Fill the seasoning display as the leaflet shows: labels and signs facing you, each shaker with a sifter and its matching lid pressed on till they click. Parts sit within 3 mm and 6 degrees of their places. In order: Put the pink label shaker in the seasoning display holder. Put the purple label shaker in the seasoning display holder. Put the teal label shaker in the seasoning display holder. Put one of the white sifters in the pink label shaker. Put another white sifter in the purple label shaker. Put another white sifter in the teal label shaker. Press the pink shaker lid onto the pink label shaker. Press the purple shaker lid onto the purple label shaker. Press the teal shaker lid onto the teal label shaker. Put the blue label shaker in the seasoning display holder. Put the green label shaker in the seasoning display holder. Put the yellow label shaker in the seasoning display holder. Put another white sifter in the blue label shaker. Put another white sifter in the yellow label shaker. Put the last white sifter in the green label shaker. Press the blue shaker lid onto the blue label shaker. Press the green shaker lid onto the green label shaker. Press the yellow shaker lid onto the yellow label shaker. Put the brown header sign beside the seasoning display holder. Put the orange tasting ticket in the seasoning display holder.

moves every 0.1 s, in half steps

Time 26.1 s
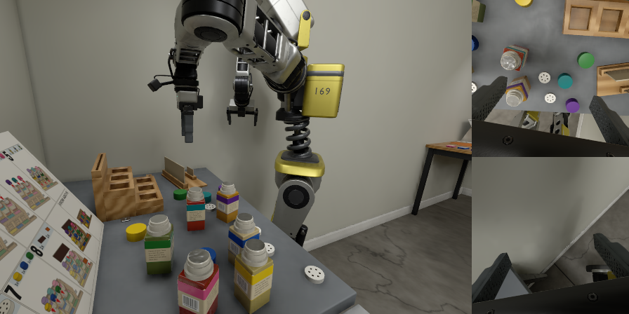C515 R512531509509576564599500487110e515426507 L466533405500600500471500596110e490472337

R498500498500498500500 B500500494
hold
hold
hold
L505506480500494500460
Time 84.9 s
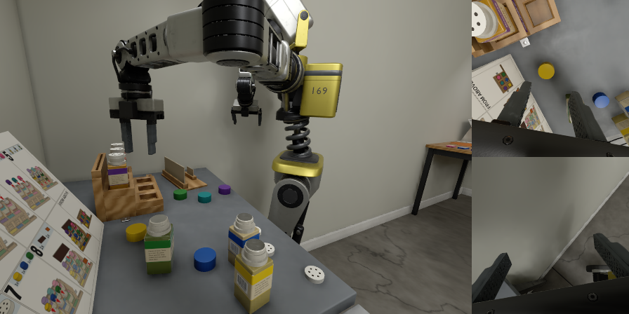C515 R519531514516576563597500476110e521426511 L441539382500600500598500482050e498482333

R502500500 B500500438
L500500502 B500500430
B500500425
R500500502 B500500422
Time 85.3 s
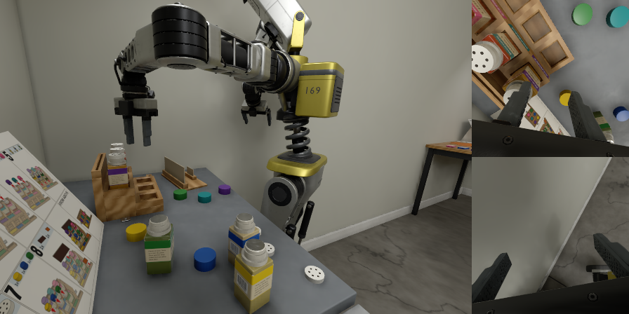C515 R534531521528576558590500457110e535426517 L430539408500600500593500462050e476482348

B500500421
B500500420
B500500422
B500500425
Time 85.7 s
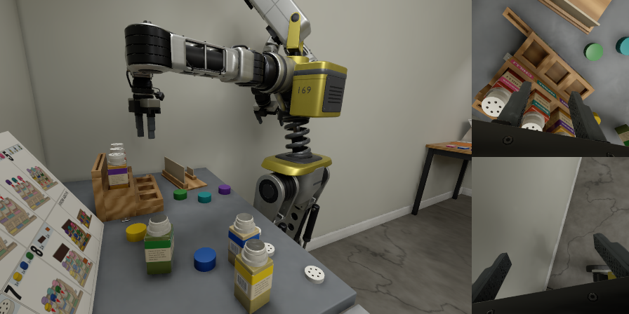C515 R552531525541576550578500437110e551426521 L424539439500600500581500442050e455482370

B500500431
B500500438
B500500446
B500500455
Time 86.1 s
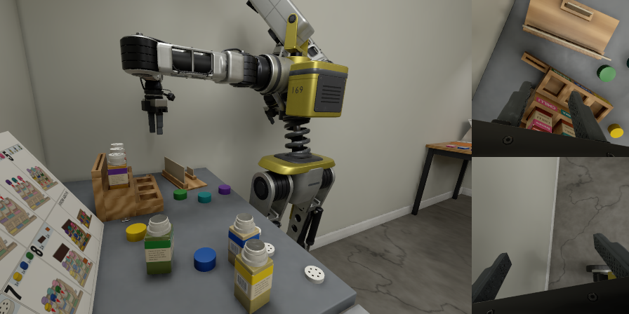C515 R565531525549576542565500424110e565426522 L425539463500600500570500428050e442482391

B500500466
L500500498 B500500477
R498500500 B500500489
L498500496
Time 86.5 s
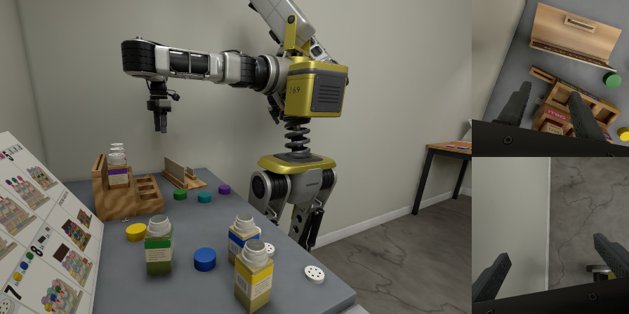C515 R570531525552576539561500421110e571426521 L426539471500600500565500424050e438482400

hold
hold
hold
L493472482500500500516
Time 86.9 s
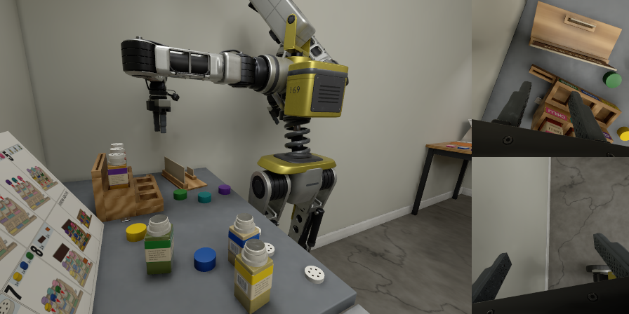C515 R570531525552576539561500421110e571426521 L425539470500600500565500424050e438482399

L482448461500500502500
L470454434498500504500
L461474414
L456484404496498502500
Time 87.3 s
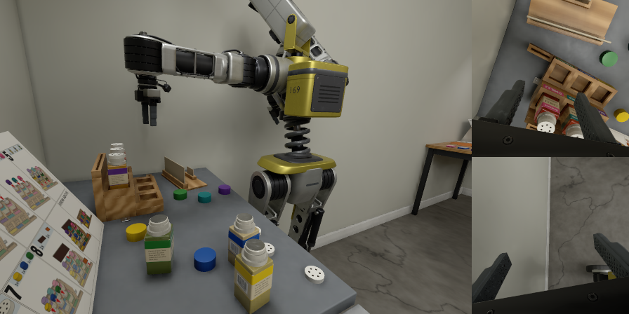C515 R570531525552576539561500421110e571426521 L418530455498600499565500424066e444481390

L456486402496498502500
L456494402496500504500e541504453
L454502403496500504500e542506457
L456514404496500504500e538504464
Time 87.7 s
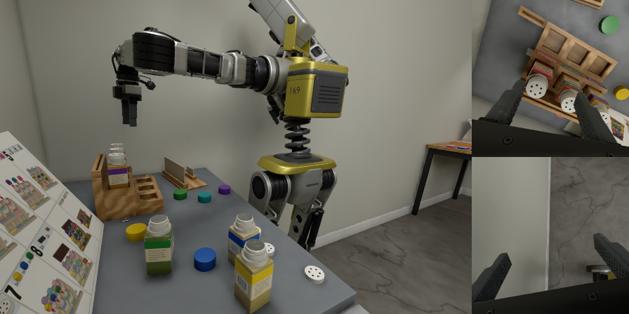C515 R570531525552576539561500421110e571426521 L409529434496600497566500425066e454482380

L456524406496500504500e534500468
L458536408496500504500e530500474
Re498500500 L459544412496498504500e525504480
L461552416e517506489
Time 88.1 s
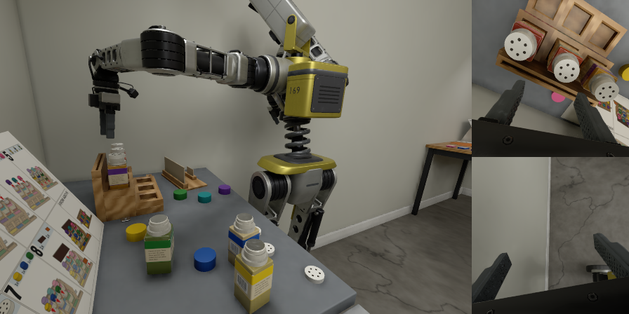C515 R570531525552576539561500421110e571426521 L400537415493600494566500425066e460482374

L461558418496500504500e513506491
L463564422
L465566424496500504500
L465566426
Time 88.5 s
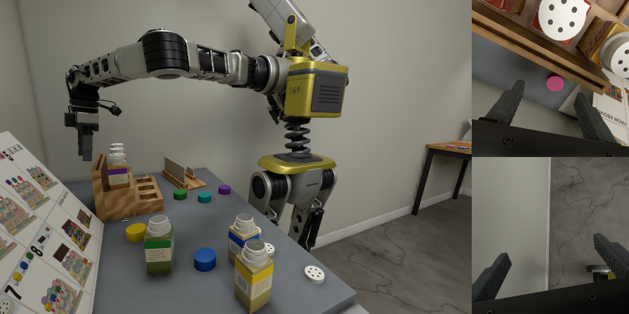C515 R570531525552576539561500421110e571426521 L393549400492599493566500425066e462484373

L466568428498500504500
L470576436
L475584449498500502500e481528517
L484582469e479532519
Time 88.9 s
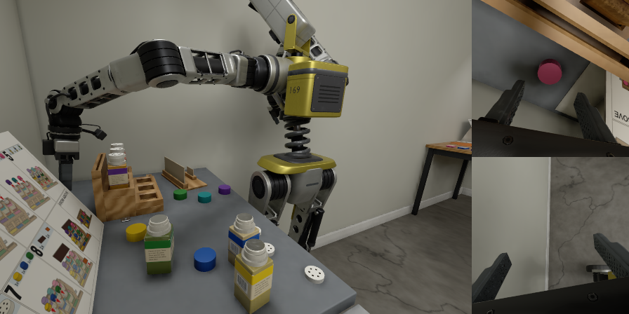C515 R570531525552576539561500421110e571426521 L387568386490599491566500425066e459488376

L491572487498500502500
L498544496
hold
hold
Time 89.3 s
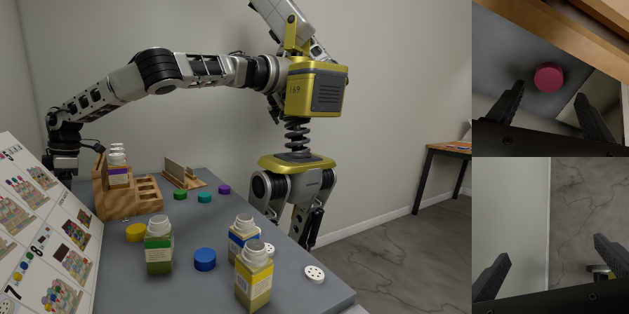C515 R570531525552576539561500421110e570426521 L386576385489599491566500425066e457491378

hold
L494528500
L490554499500498500500
L488560499
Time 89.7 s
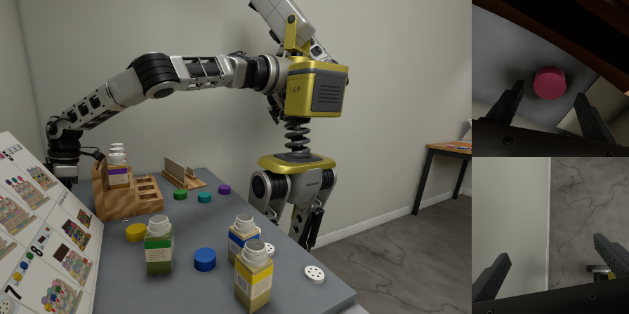C515 R570531525552576539561500421110e570426521 L385581385490599491567500425066e454493381

L492552496
L494538496e499540514
L496526498e508548508
L500514500e510532501
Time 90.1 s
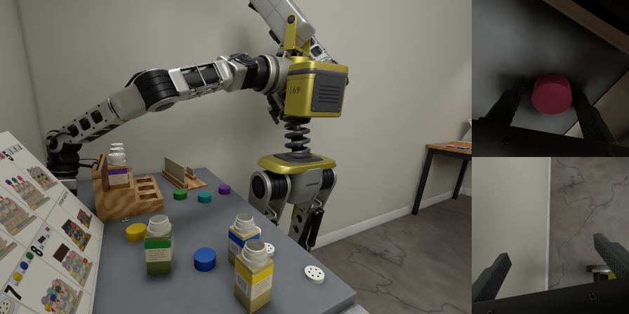C515 R570531525552576539561500421110e571426521 L384590384490599491567500426066e453501384

hold
hold
L500500500500500500460
L500502500500500500460
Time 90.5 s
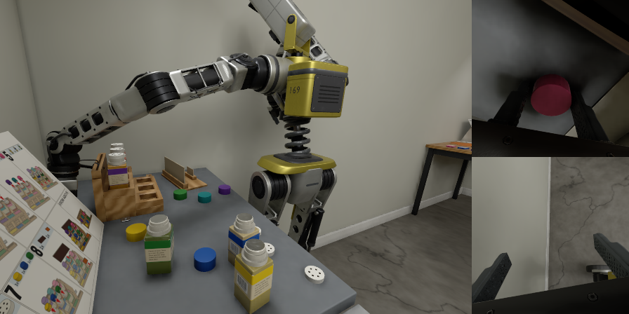C515 R570531525552576539561500421110e571426521 L384591384490599491567500426047e453503384

L500500500500500500460
L500500500500500500490
L500500500500500500490
L500500500500500500490
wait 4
L500464500
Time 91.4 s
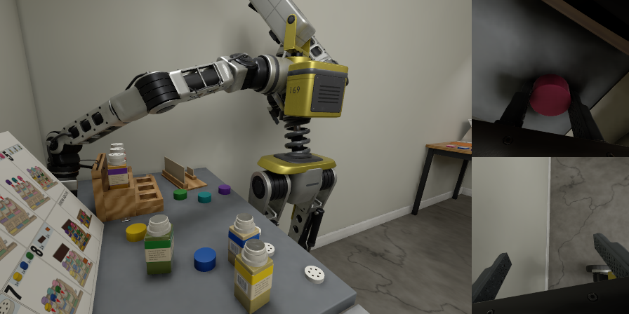C515 R570531525552576539561500421110e571426521 L384591384490599491567500426046e453503384

L500428500
L502402506
L505396514
L508398528
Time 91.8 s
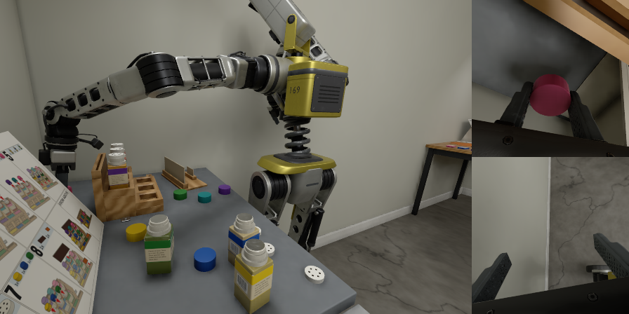C515 R570531525552576539561500421110e571426521 L384570386489599490567500426046e457493378

L513402541e519476481
L517410557
L522418569
L525430579
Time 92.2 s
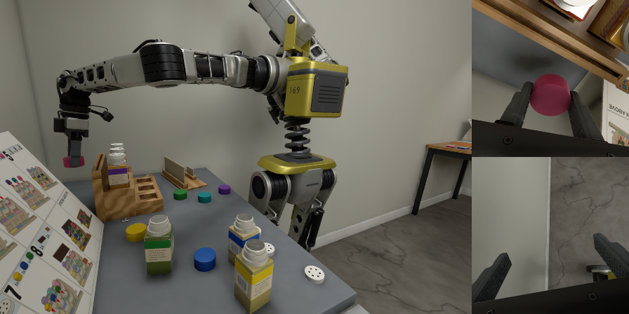C515 R570531525552576539561500421110e571426521 L388553396489599490567500425046e460488375

L527438585
L530448590
L530458596e481500515
L530470600502502500500
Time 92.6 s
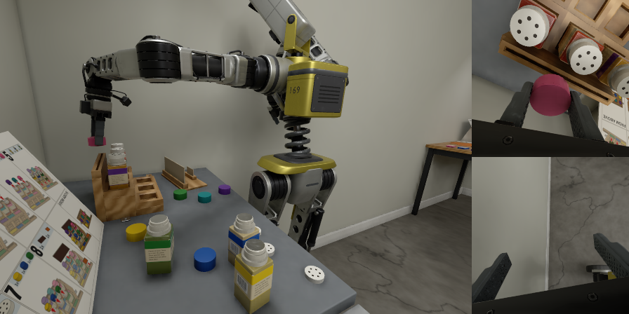C515 R570531525552576539561500421110e571426521 L394541418489599491567500425046e457486377

L530484598
L527502581
L520514559500500498500
L510512531
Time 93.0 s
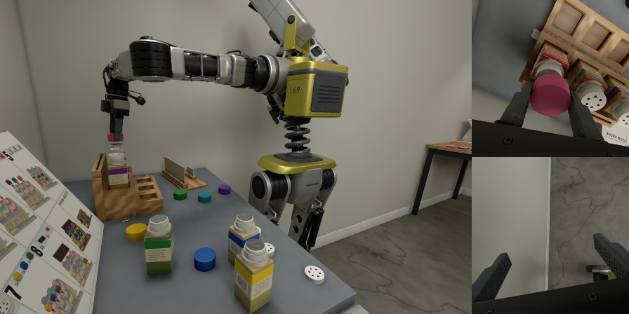C515 R570531525552576539561500421110e571426521 L399541434490599491566500425046e451485382

hold
hold
hold
L498508500
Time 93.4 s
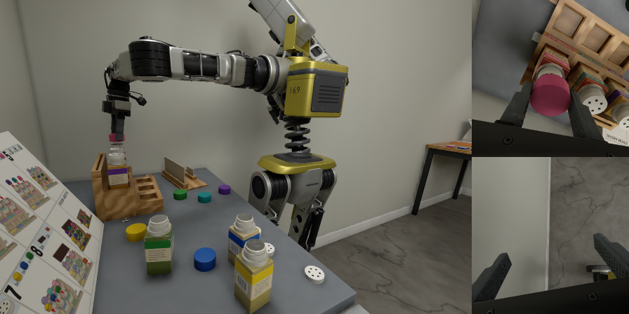C515 R570531525552576539561500421110e571426521 L400541434490599491566500425046e451485383

L496516500
L496522500
L498524500
L500516500
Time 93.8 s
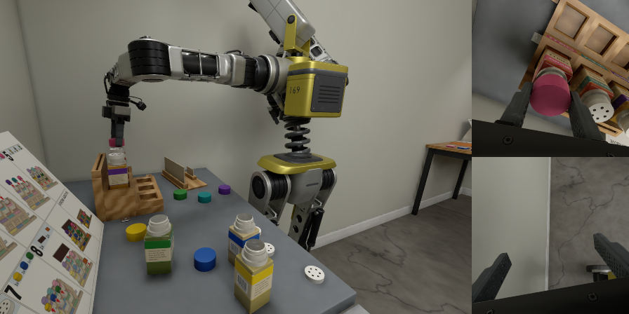C515 R570531525552576539561500421110e571426521 L399546434490599491566500425046e450485383

hold
hold
hold
L500512500
L500524500
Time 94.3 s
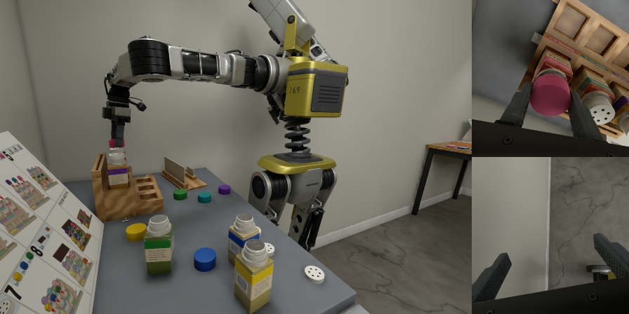C515 R570531525552576539561500421110e571426521 L399547434490599491566500425046e450485383

L498528500
L498526498e500506502
L500524498
L498526498
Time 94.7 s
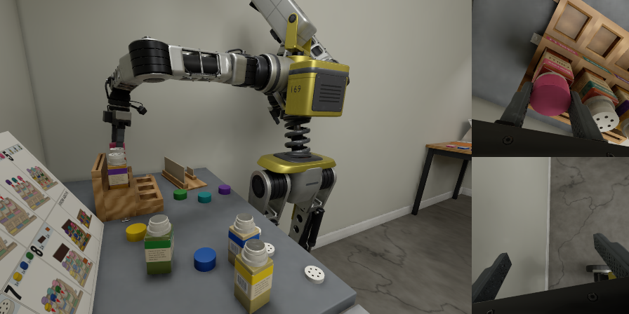C515 R570531525551576539561500421110e570425521 L399549434489599491566500425046e450485384

L500520498
L500512498
L500498498
L500486498
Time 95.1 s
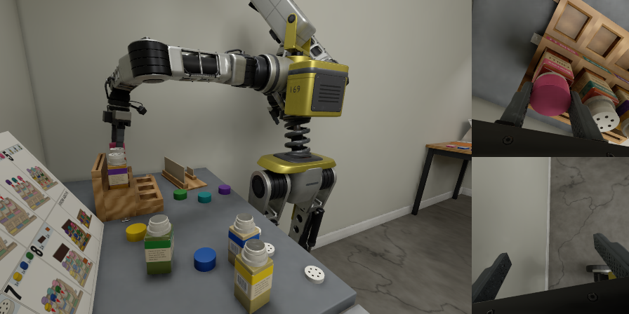C515 R570531525552576539561500421110e570426521 L399549434489599491566500425046e450486384

L500484500
hold
L500496500
L500498500
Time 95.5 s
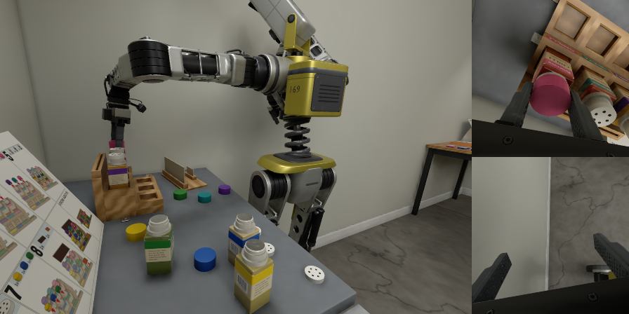C515 R570531525552576539561500421110e570425521 L399547434490599491566500425046e450485383

hold
hold
L500496500
L500492500
hold
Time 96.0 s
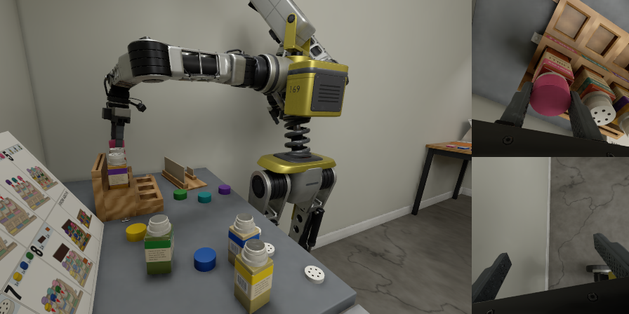C515 R570531525552576539561500421110e570425521 L399547434490599491566500425046e450485383

hold
L500498500
hold
L500500500
L500506500
L500512500
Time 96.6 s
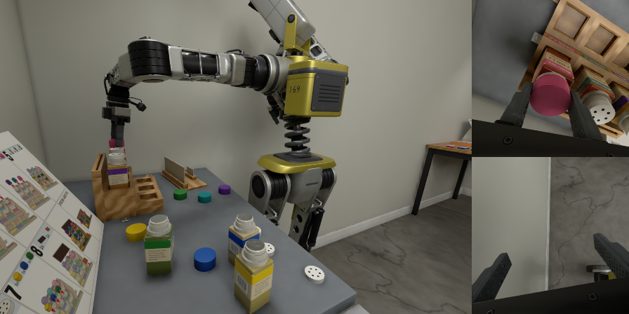C515 R570531525552576539561500421110e570426521 L399547434490599491566500425046e450485383

L500514500
L500514500500500500513
hold
hold
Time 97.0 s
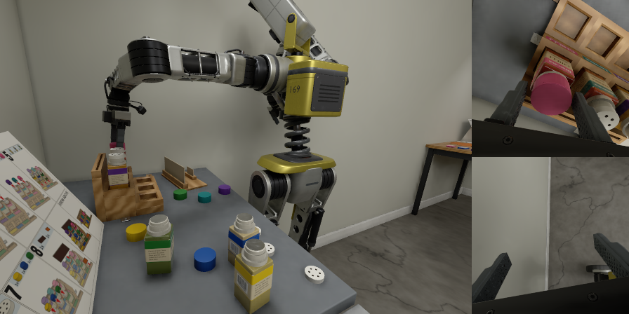C515 R570531525552576539561500421110e570425521 L399549434490599491566500425059e450485384

hold
hold
hold
L512468505502504500500
L527444510504508498507e511510489
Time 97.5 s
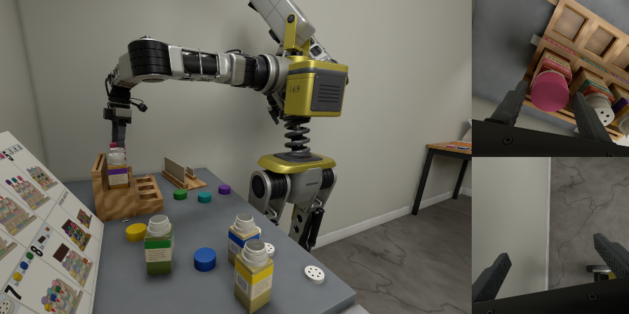C515 R569531525552576539561500421110e570426521 L401545435490599492565501424059e451485383

L549464515506518492500
L569506516507528488500
L577528515509534485500
L579534515509534483500
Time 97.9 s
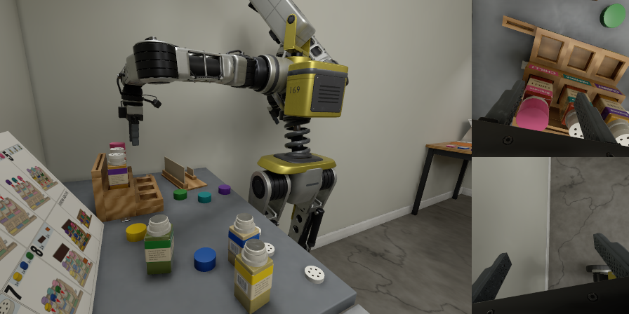C515 R570531525552576539561500421110e571426521 L415546438497600499548500412066e455487379

L581536515507532482500e519504483
L579536515507532482500e517508485
L579534513507534482500e513506489
L579532513505534484500e506498496
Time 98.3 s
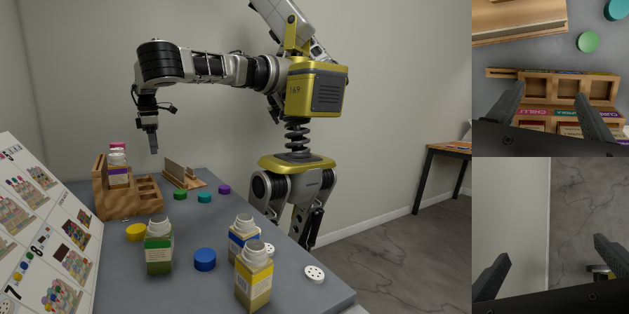C515 R570531525552576539561500421110e571426521 L430552441509600503528500404066e458488376

L579534511503534482500e500496498
L579534513503534482500e494502504
L579532513503532482500
L579532511501532482500
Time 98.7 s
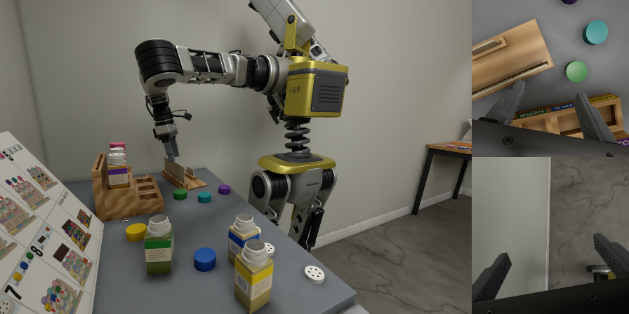C515 R570531525552576539561500421110e571426521 L449560444524597500501500400066e457487377

L579532509499534482500
L579532509499534482500
L577532509497532482500
L577532509495532482500
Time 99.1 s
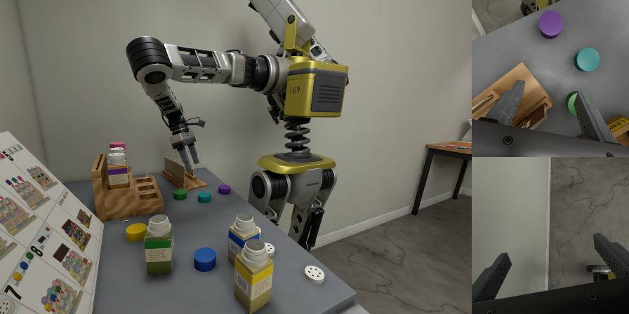C515 R570531525552576539561500421110e570426521 L465568446535593491476500403066e450485384

L577532509495534482500e438490576
L575530508495532482500e441494584
L566526506495528484500e451502583
L554522505495522488500e464510572
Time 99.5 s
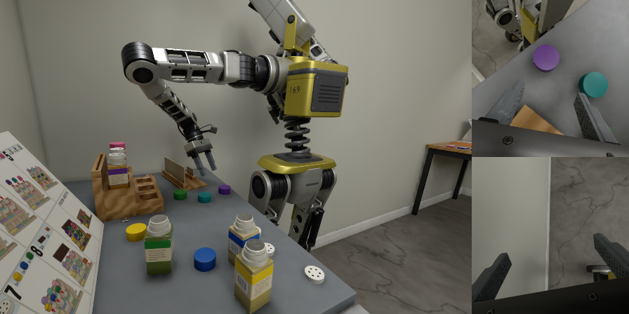C515 R570531525552576539561500421110e570426521 L480574447543588479455500411066e438484401

L540516504496518492500e475512558
L530512504498512494500e486512541
L526510502498510494500e490514533
L522510501498510494500
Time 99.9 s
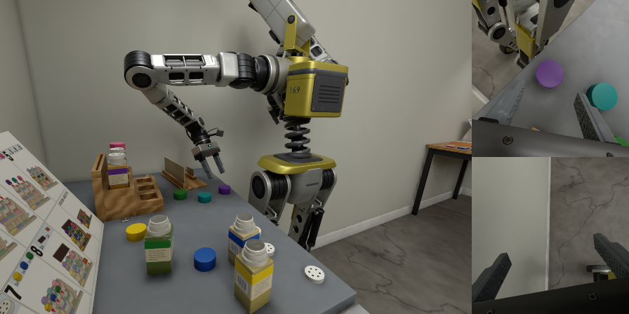C515 R570531525552576539561500421110e571426521 L487576448544586473448500415066e433487411

L514506503
L504502502500502500500
hold
hold
hold
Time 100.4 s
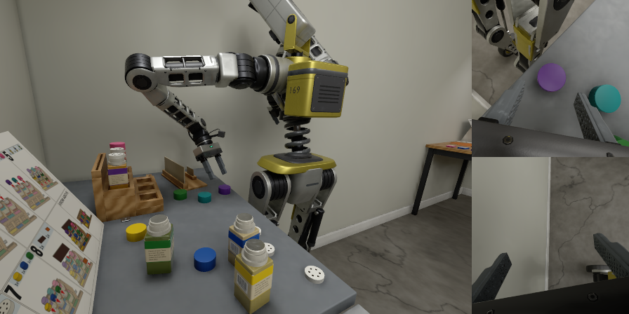C515 R570531525552576539561500421110e571426521 L488577448544585471445500416066e433488414

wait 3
L498500502
hold
L500500500
hold
L508512494
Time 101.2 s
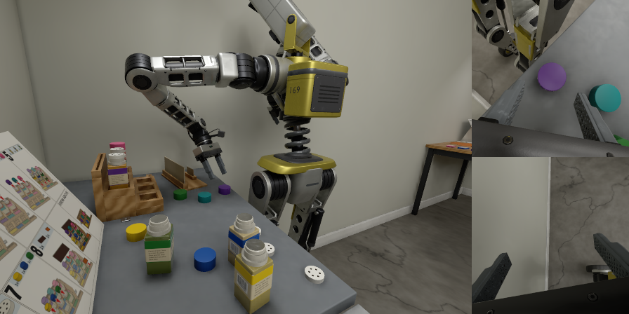C515 R570531525552576539561500421110e571426521 L488577448544585471445500416066e433488414

L517534487
L525548480
L525548480
L521540485
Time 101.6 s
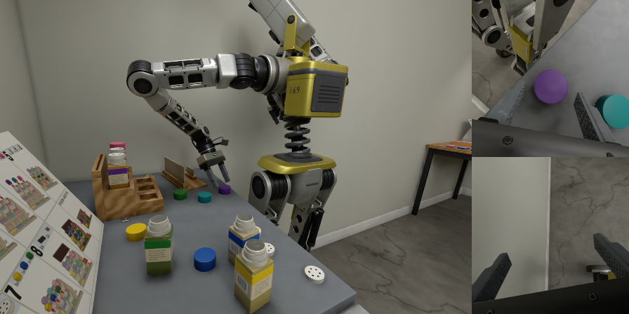C515 R570531525552576539561500421110e571426521 L493585445544585471445500416066e432492419

L515528491e501520512
L508516496500500500500
hold
L500502500
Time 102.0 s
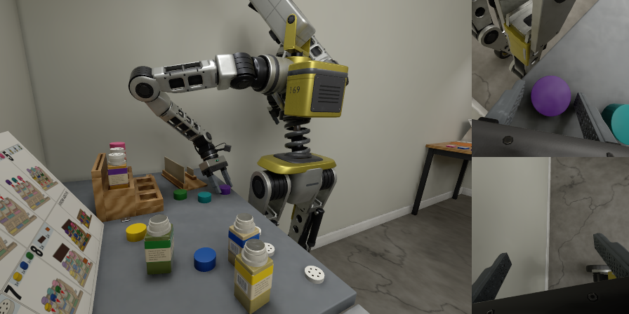C515 R570531525552576539561500421110e571426521 L495590443544585471445500417066e432495421

L500500500500500500460
L500500500500500500460
L500500500500500500460
L500500500500500500490
L500500500500500500490
L500500500500500500490
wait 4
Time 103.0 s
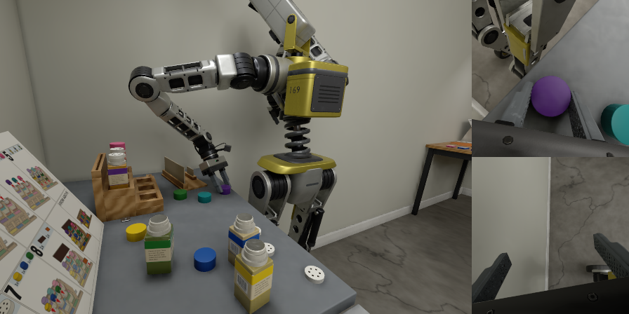C515 R570531525552576539561500421110e571426521 L495590443544585471445500417046e432495421

L492468494500496500500
L479438489500490500500
L459428476500480500500
L440434466500470498500
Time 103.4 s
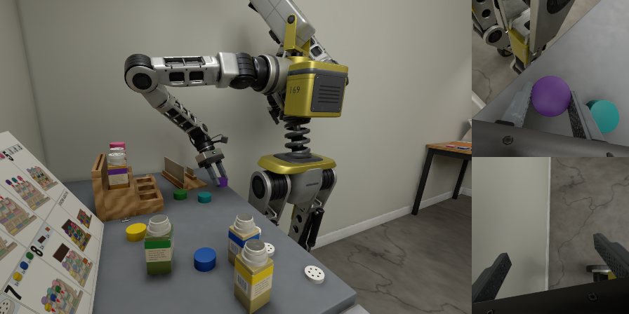C515 R570531525552576539561500421110e571426521 L490580441546585474451500413046e435487408

L431436458500466498500
L429438458500464500500
L427438458498464500500
L427440458498464498500e581464421
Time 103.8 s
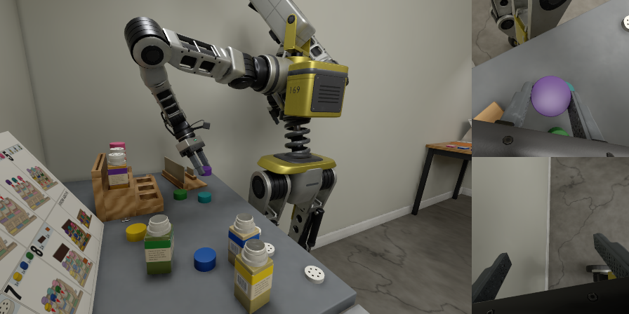C515 R570531525552576539561500421110e571426521 L477568433551585486473500404046e451474383

L427444458500464498500
L425446458500464500500
L425450458498464500500
L425454458500464500500
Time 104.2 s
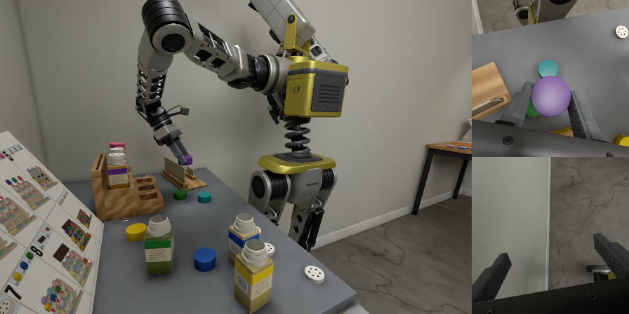C515 R570531525552576539561500421110e570426521 L460555423553585501502500400046e465469373

L423458459500464500500e529496484
L423462459500464500500e519504489
L425466458500464500500
L425470460500464500500
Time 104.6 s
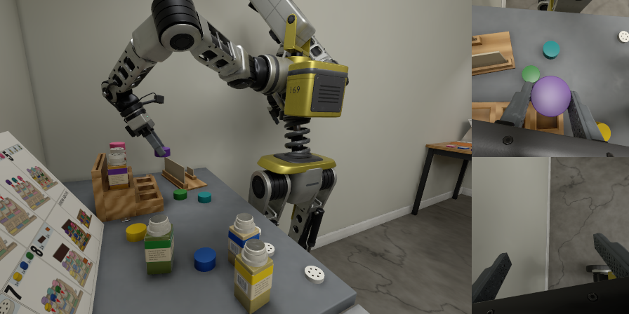C515 R570531525552576539561500421110e570426521 L443546415551585515528500404046e470469370

L423474459498464500500
L423476459498464500500
L423476459500464500500
L427478460500466500500
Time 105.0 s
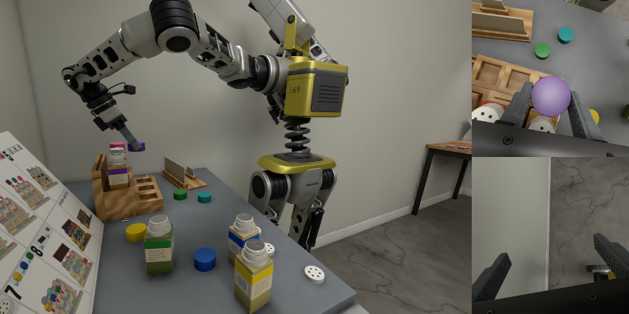C515 R570531525552576539561500421110e570426521 L429541407546585526550500413046e467470371

L440492468500472500500
L457508477498478500500
L477510487
L492504496
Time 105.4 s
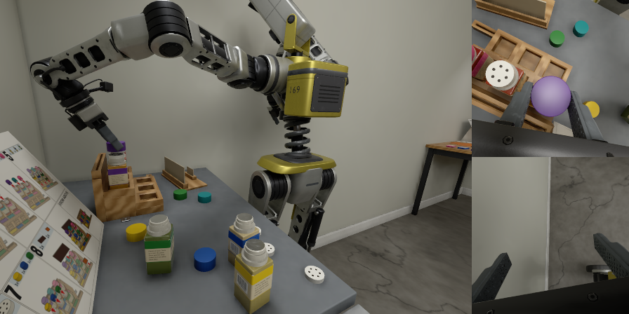C515 R570531525552576539561500421110e570426521 L418540401541585535566499425046e463472373

L500500500500500502500
hold
hold
L500508498
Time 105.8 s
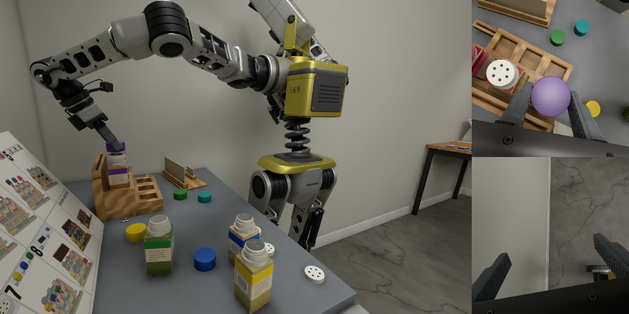C515 R570531525552576539561500421110e570426521 L417541400540585535566500425046e464472373

L500514496
L500520498
L500522498
L500516500
